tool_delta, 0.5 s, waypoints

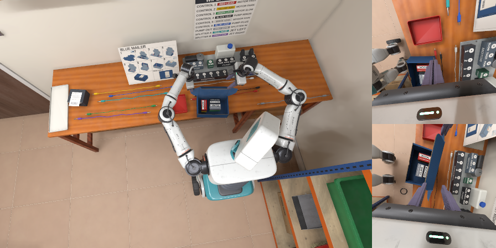R 275 1126 660, -23 96 14, -10 -17 98, 50. L 33 1231 668, 12 99 3, -13 -1 99, 2. Base. Camera 2217, 0 95 32, 100 0 0

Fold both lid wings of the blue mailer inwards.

R415538516518490501500 L500500500500500500498 B500500500
